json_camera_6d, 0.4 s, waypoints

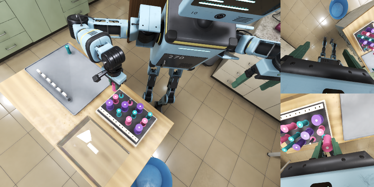R -132 -42 731, -14 46 88, -77 -60 20, 29. L 417 -30 542, -13 46 88, -99 -7 -11, 110. Base. Camera 1692, 13 -46 -88
{"right": {"position": [-0.132, -0.042, 0.731], "rotation": [-0.621, 0.651, -0.436, -0.772, -0.605, 0.197], "gripper": 0.029}, "left": {"position": [0.417, -0.030, 0.542], "rotation": [-0.013, 0.886, -0.464, -0.991, -0.072, -0.110], "gripper": 0.110}, "base": [0.000, 0.000, 0.000]}

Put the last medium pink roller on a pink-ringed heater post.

{"right": {"position": [-0.056, -0.001, 0.733], "rotation": [-0.622, 0.651, -0.435, -0.773, -0.601, 0.205], "gripper": 0.018}, "left": {"position": [0.417, -0.030, 0.542], "rotation": [-0.013, 0.886, -0.463, -0.991, -0.072, -0.111], "gripper": 0.110}, "base": [0.000, 0.000, 0.000]}
